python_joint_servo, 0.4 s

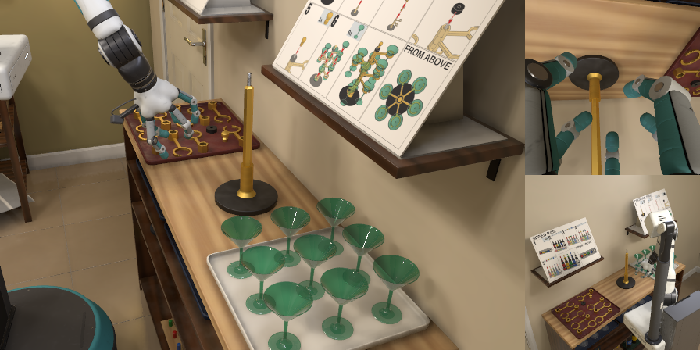R joints 38 28 116 54 34 -134, 543 -229 1080, 44 23 -87, 51 73 46, 93, tips 0 -74 147, 33 -11 147, 27 36 147, -27 36 147, -33 -11 147. Torso joints 845. Base. Camera 468 -1360 1587, 22 85 -49, 97 -23 4
arm.servo_j([0.659, 0.495, 2.026, 0.940, 0.600, -2.346])
arm.gripper.move(0.093)
arm.move_thumb(0.000, -0.074, 0.147)
arm.move_index(0.033, -0.011, 0.147)
arm.move_middle(0.027, 0.036, 0.147)
arm.move_ring(-0.027, 0.036, 0.147)
arm.move_little(-0.033, -0.011, 0.147)
torso.move(0.845)
base.move(0.000, 0.000, 0.000)

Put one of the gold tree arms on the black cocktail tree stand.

arm.servo_j([0.646, 0.655, 1.988, 1.425, 0.562, -2.536])
arm.move_thumb(0.000, -0.073, 0.147)
